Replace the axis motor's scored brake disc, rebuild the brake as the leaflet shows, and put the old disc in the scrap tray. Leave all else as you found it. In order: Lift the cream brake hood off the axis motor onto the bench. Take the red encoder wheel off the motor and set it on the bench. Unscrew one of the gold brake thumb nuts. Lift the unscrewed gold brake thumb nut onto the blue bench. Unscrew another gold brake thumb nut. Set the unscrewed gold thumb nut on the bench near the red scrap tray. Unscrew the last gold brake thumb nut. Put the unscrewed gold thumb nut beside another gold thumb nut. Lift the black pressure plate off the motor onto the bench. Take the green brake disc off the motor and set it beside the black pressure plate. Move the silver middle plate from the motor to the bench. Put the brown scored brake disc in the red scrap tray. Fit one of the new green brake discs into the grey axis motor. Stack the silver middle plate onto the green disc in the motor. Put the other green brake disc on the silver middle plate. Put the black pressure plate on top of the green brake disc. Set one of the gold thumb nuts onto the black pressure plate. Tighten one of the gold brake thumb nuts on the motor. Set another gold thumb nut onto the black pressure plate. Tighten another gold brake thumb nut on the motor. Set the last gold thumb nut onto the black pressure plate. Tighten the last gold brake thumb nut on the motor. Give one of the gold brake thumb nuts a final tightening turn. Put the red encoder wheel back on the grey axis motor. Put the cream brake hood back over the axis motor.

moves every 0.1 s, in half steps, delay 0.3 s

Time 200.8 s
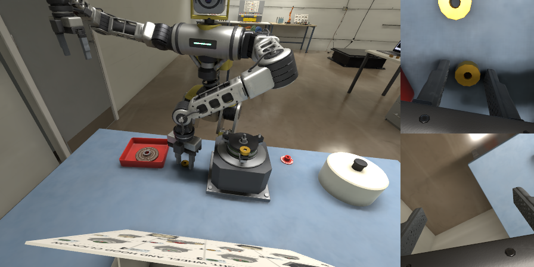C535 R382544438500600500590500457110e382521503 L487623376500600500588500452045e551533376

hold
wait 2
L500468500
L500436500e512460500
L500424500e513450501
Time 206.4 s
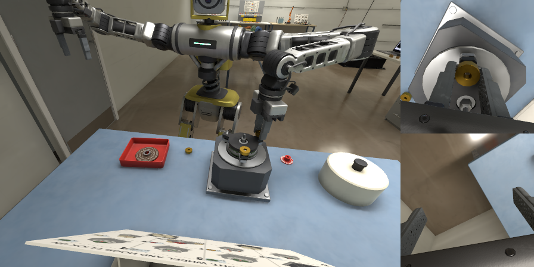C535 R381544438500600500590500457110e382521503 L548584372499600500509500400029e614521401

L504504500500620500500e500502500
L504504500500620500500
L504504500497620499500
L504504500498622501500e502500503
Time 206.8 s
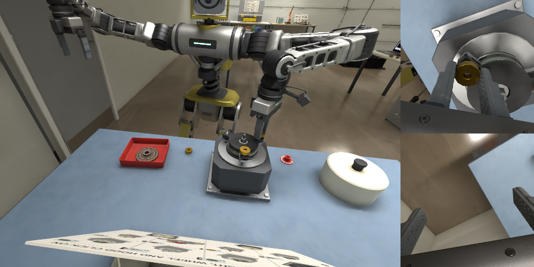C535 R381544438500600500590500457110e382521503 L548584372500600500428500431029e614521401

L503502498500622500500
L502502499500620500500
L502502499498612501515
L502502499498570501510
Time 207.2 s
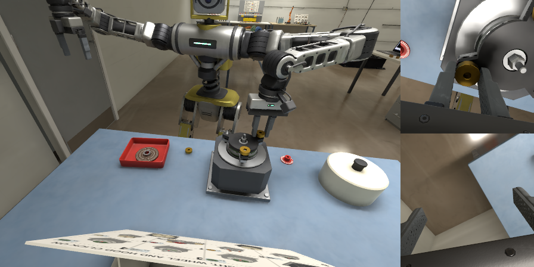C535 R381544438500600500590500457110e382521503 L548584372500600500401499514029e614521401

L502502499500526500500
hold
L500500500500492500500
L500500500500450500500e497492499
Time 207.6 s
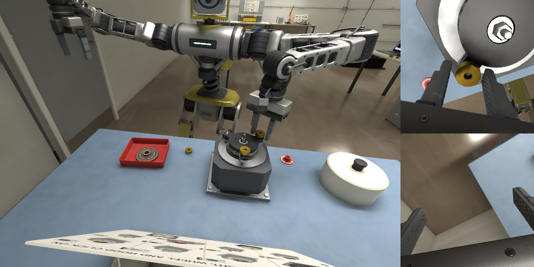C535 R382544438500600500590500457110e382521503 L549585372499600500429499570039e614522402

L500500500500406500500
L500498500500384500500
L500500500502380499500
L500502500502380499500e499496498
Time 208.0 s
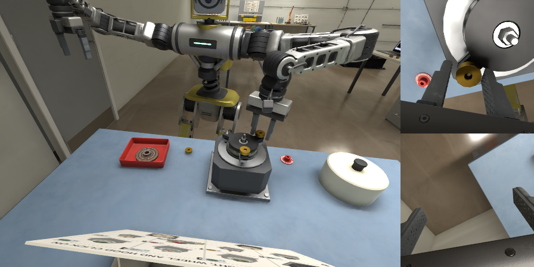C535 R382544438500600500590500457110e382521503 L549585372499600500414500551039e614522401

L500500500500382500500
L500498500500382500500
L500500500500380500500e501494502
L500502500500380500500
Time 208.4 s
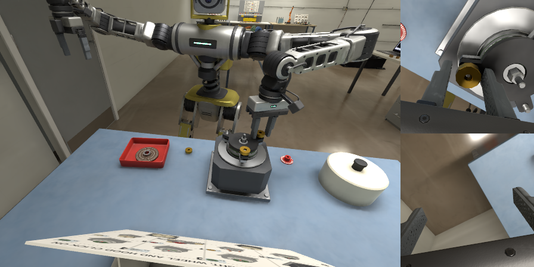C535 R382544438500600500590500457110e382521503 L549585372500600500406500465039e614521401

L498500501500380500500
L500500500503380501500
L500500500503382501500e500494500
L500500500500382500500
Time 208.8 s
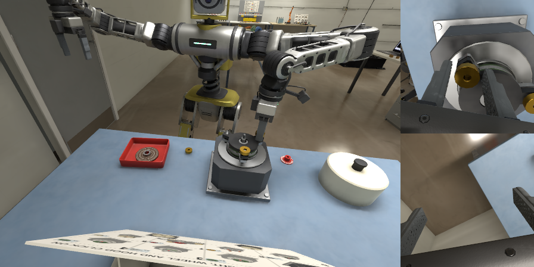C535 R382544438500600500590500457110e382521503 L549585372500600500459499409039e614521402

L500500500500380500500
L500500500500380500500
L500500500502380499500e500494500
L500500500502380499500
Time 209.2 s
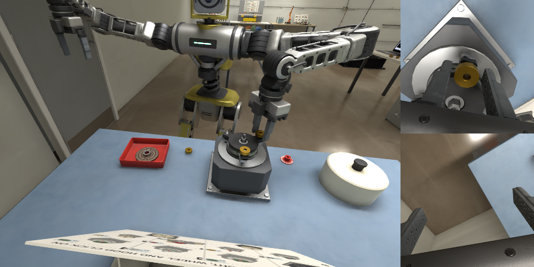C535 R382544438500600500590500457110e382520503 L549585372500600500555500416039e614520401

L500500500500380500500
L500500500500382500500e501494502
L500500500501382502500
L500500500500380500500
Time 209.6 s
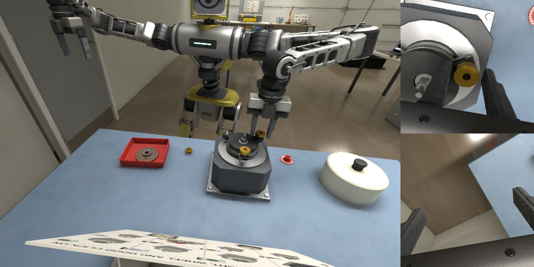C535 R381544438500600500590500457110e382521503 L549585372500600500600500491039e614520401

L500500500500380500500
L500500500500380500500e501496502
L500500500500388500481
L500500500500432500500
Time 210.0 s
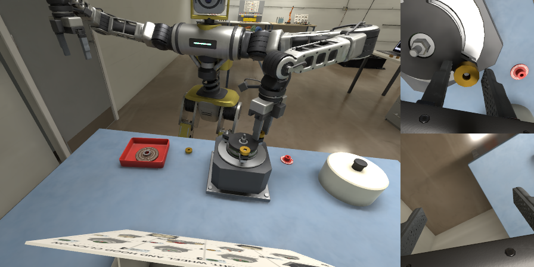C535 R382544438500600500590500457110e382521503 L549585372500600500577500564039e614520401

L500500500500476500500
hold
hold
hold
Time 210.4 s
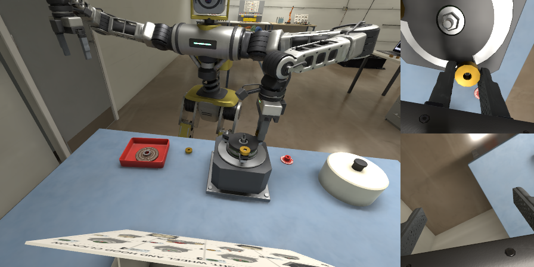C535 R382544438500600500590500457110e382521503 L549585372500600500512500599029e614519401

L500500500500550500500
L500500500500600500500e500496500
L500500500500618500500
L500500500500618500500
L501500502500620500500
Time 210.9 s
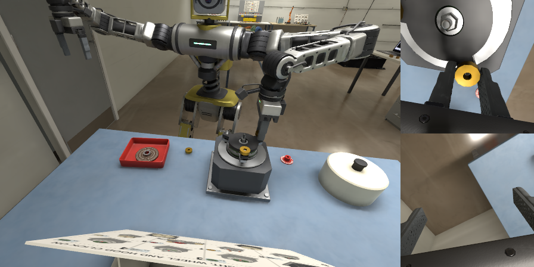C535 R382544438500600500590500457110e382521503 L549585372500600500516500599029e614520401

L501500502500620500500e501498502
L501500502500620500500
L501500502498620501500
L501500502498620501500
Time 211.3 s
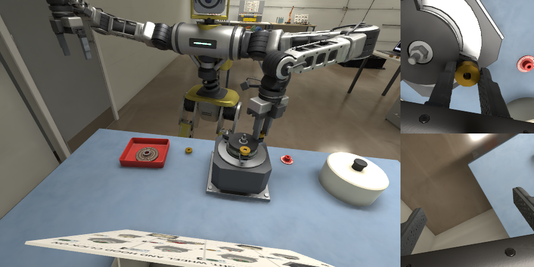C535 R382544438500600500590500457110e382521503 L549585371500600500591500541029e614520401

L503500501500618500500e501500502
L504500502500618500500
L504500502500620500500
L503500501499620498500e499502498
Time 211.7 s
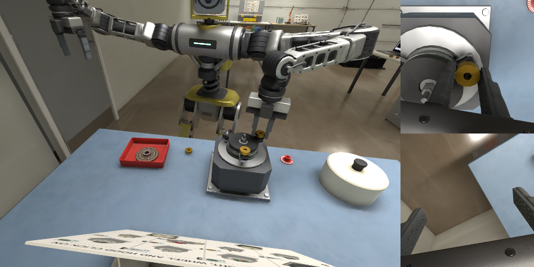C535 R381544438500600500590500457110e382521503 L548585371499600500589500454029e614521401

L503500501499620498500
L504500500499620498500e500498500
L504500500499618498500
L504500500497618499500
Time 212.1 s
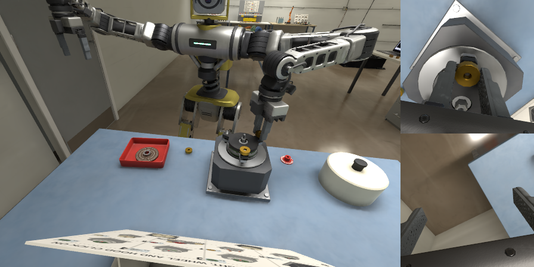C535 R381544438500600500590500457110e382521503 L548585372499600500520500402029e614521401

L504500500497620499500e501502502
L503500498497620499500
L503500498498620501500
L503500498498620501500e502498503
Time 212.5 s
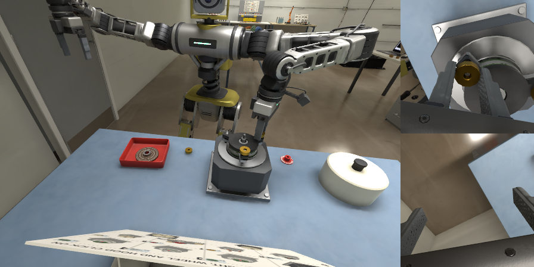C535 R381544438500600500590500457110e382521503 L548585372499600501436500423029e614521401

L503500498498618501500
L502500499498618501500
L502500499498612501514
L502500499498570501510
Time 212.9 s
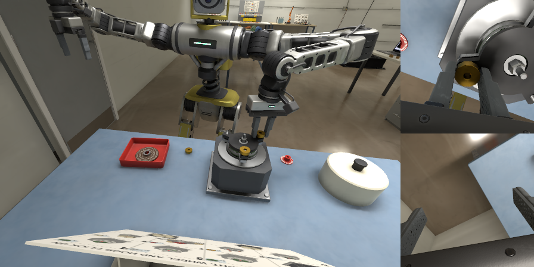C535 R381544438500600500590500457110e382521503 L548585372500600501400500503029e614521401

L502500499498524501500
L500500500500504500500
L499500498500492500500
L499500498500450500500e496494498
